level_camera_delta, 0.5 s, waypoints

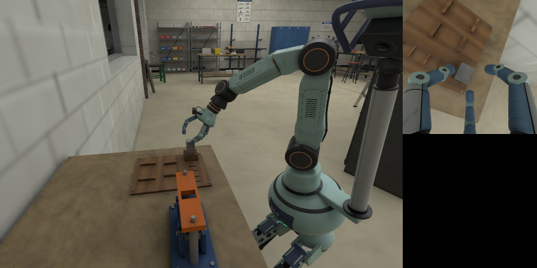R -43 406 857, -59 80 -10, -18 0 98, 65, tips 0 -40 146, 35 20 147, -35 20 147. Base. Camera 516, 0 41 91, 100 0 0

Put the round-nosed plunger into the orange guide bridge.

R494519499500500500499t500500500i500500500m500500500 B500500500
